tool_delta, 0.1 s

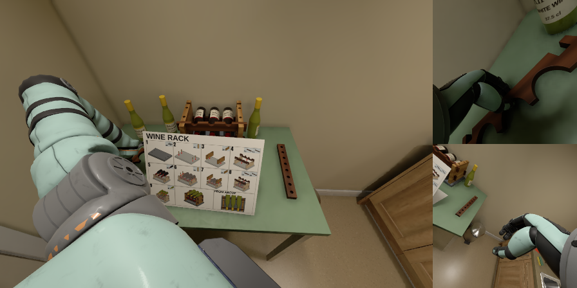R 418 177 3, 0 100 0, 33 0 94, 26, tips 12 20 105, 20 59 105, 6 59 105. L -437 626 457, 0 100 0, 94 1 -34, 10, tips 13 -28 104, 20 -50 105, 5 -50 105. Base. Head 42 46. Camera 639, -1 73 68, 100 2 0

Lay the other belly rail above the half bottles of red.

R500500500500500500501t500499500m500501500 L500500497500500500490t502482493i499508497m500510496 B500500500 E500500
